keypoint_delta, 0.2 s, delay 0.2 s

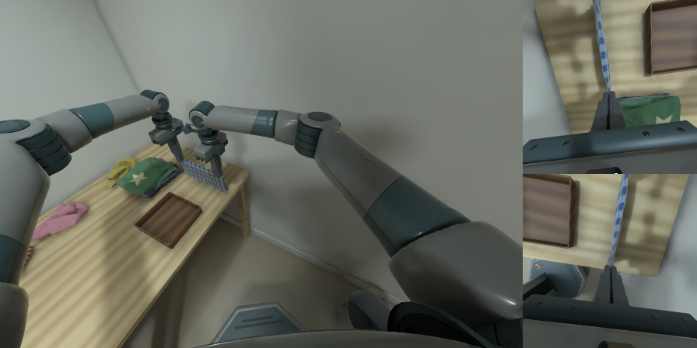R -177 529 498, 0 100 0, 44 0 90, 2. L -369 529 594, -1 100 0, -44 0 -90, 2. Base. Camera 660, 0 73 68, 100 0 0

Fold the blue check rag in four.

R493451486499501495503501503 L493452487499500494502500502 B500500500
